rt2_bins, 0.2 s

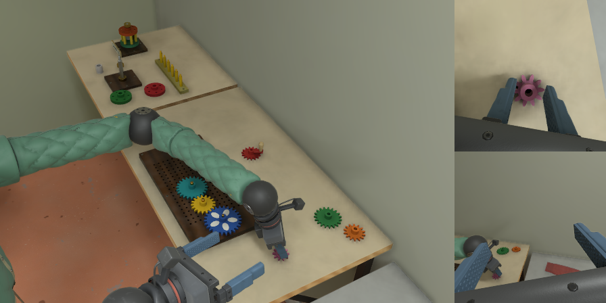R 651 -360 424, 93 37 -7, 37 -90 25, 110. L 884 -92 32, 33 -9 -94, -26 -96 0, 36. Base. Camera 475 -867 1121, 23 72 -65, 95 -30 1

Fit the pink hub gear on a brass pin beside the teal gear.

0 128 128 128 128 128 128 0 128 128 123 128 128 128 171 128 128 128
